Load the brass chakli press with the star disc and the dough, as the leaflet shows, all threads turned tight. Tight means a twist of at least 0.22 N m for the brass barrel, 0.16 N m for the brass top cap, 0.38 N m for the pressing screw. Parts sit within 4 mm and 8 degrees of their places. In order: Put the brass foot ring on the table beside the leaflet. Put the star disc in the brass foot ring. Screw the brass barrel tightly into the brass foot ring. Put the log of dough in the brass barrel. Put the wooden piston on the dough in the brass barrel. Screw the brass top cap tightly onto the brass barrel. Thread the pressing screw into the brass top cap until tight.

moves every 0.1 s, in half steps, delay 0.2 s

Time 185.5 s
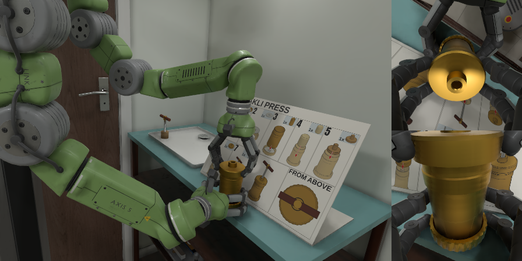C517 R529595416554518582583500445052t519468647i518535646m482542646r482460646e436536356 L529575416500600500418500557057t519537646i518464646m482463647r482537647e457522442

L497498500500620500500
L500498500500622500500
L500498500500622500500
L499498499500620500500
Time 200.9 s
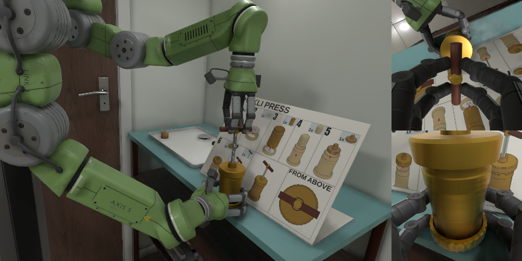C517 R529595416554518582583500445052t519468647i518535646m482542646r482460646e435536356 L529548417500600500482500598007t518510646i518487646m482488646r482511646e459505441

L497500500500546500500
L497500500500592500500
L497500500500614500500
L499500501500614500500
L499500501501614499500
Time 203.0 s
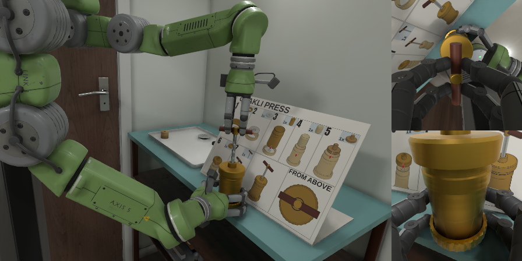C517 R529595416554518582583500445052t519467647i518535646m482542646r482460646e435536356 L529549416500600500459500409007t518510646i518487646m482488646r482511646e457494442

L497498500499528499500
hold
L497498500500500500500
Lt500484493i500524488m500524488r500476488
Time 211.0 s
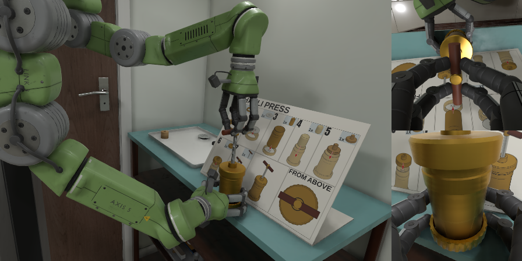C517 R529595416554518582583500445052t518468646i518535646m482542646r482461646e435536356 L529549417500600500472500596007t518509646i518487646m482489646r482512646e458502441

L497498500500616500500
L497500500500614500500
L497498500500614500500
L497498500500614500500
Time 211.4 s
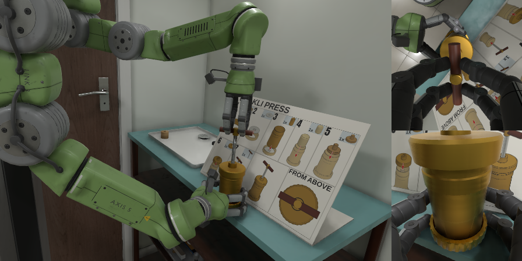C517 R529595416554518582583500445052t518468646i518535646m482542646r482461646e435536356 L530549417500600500552500585007t518509646i518487646m482489646r482512646e457498442

L497498500500616500500
L497498500500616500500e500492500
L497498500500616500500
L497498500500614500500e501502499
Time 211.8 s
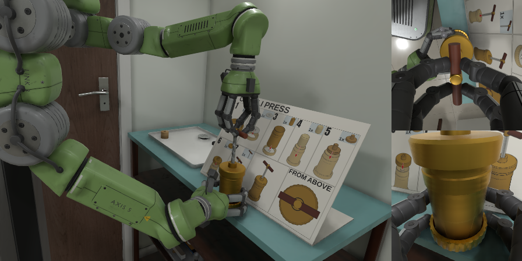C517 R529595416554518582583500445052t518468646i518535646m482542646r482461646e435536356 L530550416500600500598500519007t518509646i518487646m482489646r482512646e457495442

Re503498500 L497498500500614500500
L497498500500614500500e500502500
Re504496501 L496500502500616500500
Re504498501 L496498502500614500500e500508500
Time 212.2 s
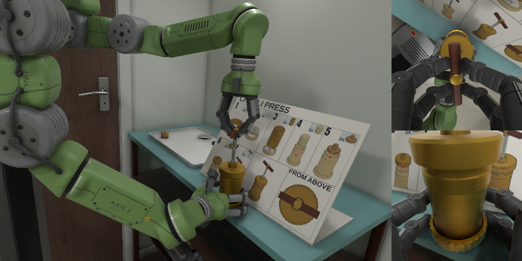C517 R529595416554518582583500445052t518468646i518535646m482542646r482461646e435536356 L530550416499600500580501440007t518509646i518487646m482489646r482512646e457494442

L496498502500616500500
L499498501499616499500e500502500
L499498501500614500500e500500500
L497498503500614500500e500502500
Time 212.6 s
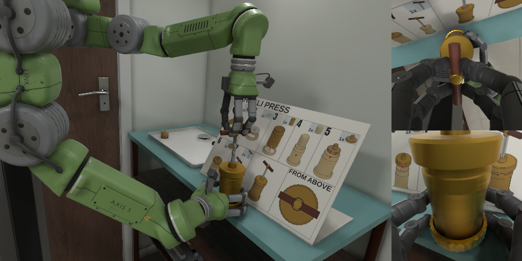C517 R529595416554518582583500445052t518468646i518535646m482542646r482461646e435536356 L529550416500600500509500400007t518509646i518487646m482489646r482512646e457495442

L497498503500616500500
L499498501499590499500
L499498501500544500500t500470481i500542471r500458471
L499498501500512500500
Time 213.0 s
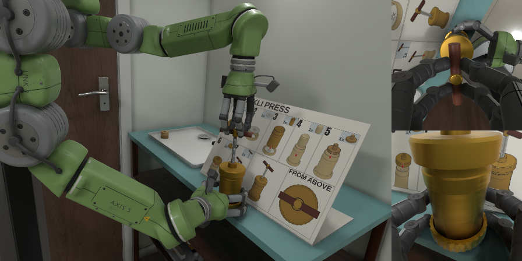C517 R529595416554518582583500445052t518468646i518535646m482542646r482461646e435536356 L529550416500600500434500425007t518509646i518487646m482489646r482512646e457494442

hold
hold
Lt500484492i500524489m500524488r500476489
L499498501t500499500i500501500m500501500r500499500
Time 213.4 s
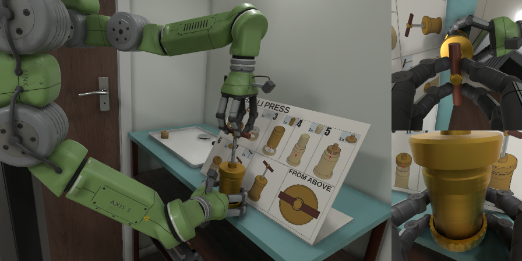C517 R529595416554518582583500445052t518468646i518535646m482542646r482461646e435536356 L529550416500600500426500432007t518510646i518487646m482489646r482512646e457494442

Lt500501500i500499500m500499500r500501500
Lt500501500i500499500m500499500
Lt500501499i500499499m500499499r500501499
Lt500502499i500498499m500498499r500501499
Lt500510500i500491500m500490500r500508500
Lt500513500i500489500m500489500r500512500
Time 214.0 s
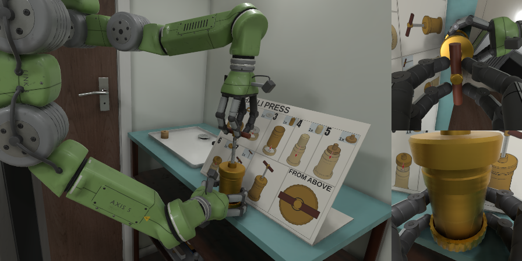C517 R529595416554518582583500445052t518468646i518535646m482542646r482461646e435536356 L529550416500600500426500432013t518513646i518484646m482487646r482516646e457494442

Lt500509501i500492501r500509501
Rt501533487i499453480m499450482r499548482 Lt500504500i500498500m500495500r500504500
Ri499453480m499450482r499548482
Ri499453480m499450482r499548482 Li500501500
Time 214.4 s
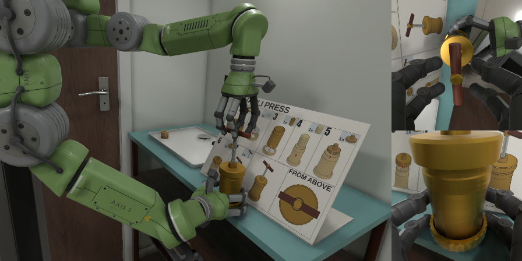C517 R529595416554518582583500445052t519468646i518535646m482542646r482461646e435536356 L529550416500600500426500433034t518525647i518475646m482476646r482525646e457494442

Ri499453481m499450482r499548483 L497490500500494500500
Ri499453480m499450481r499548482 L497476500500484500500
Ri499453480m499450481r499548482e503498500 L497470500500458500500e504502498
Ri499453480m499450481r499548482 L497476500500422500500
Ri499453480m499450482r499548482 L500486500500398500500
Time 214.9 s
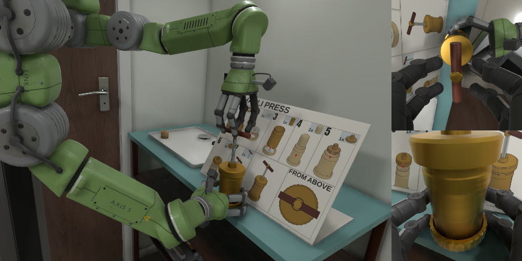C517 R529595416554518582584500445052t519468646i518535646m482542646r482460646e435536356 L529547416500600500432500426034t518525646i518475646m482475646r482525646e457493442

L500494500500390500500
L497498500500390500500
L497500500500390500500
L497498500500388500500
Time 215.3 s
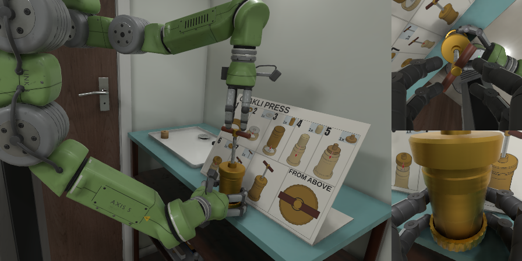C517 R529595416554518582584500445052t519468646i518535646m482542646r482460646e435536356 L530544416500600500499500400034t518525646i518475646m482475646r482525646e458497442

L499498499500388500500
L497498500500390500500
L497500500500390500500
L497500500500388500500
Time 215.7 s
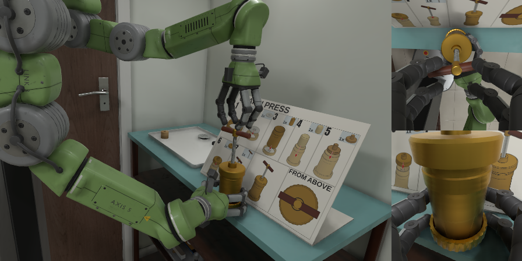C517 R529595416554518582583500445052t519468646i518535646m482542646r482460646e435536356 L529544416500600500572500430034t518525646i518475646m482475646r482525646e459501441

L499498499500388500500
L499498499500388500500e506504497
L497498500500388500500e504496498
L497500500499390501500e501496499
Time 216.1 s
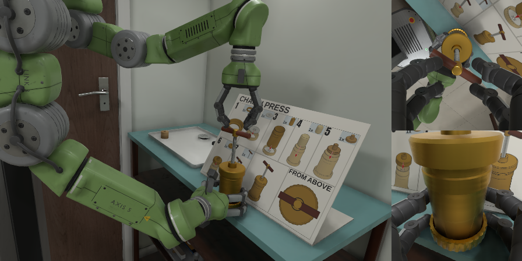C517 R529595416554518582583500445052t519468646i518535646m482542646r482460646e436536356 L529544416500600500600500504034t518525646i518475646m482475646r482525646e460505441

L497500500499390501500e503500500
L499498501500390500500e501500499
L499500501500390500500e501500499
L497500500500390500500e501500499
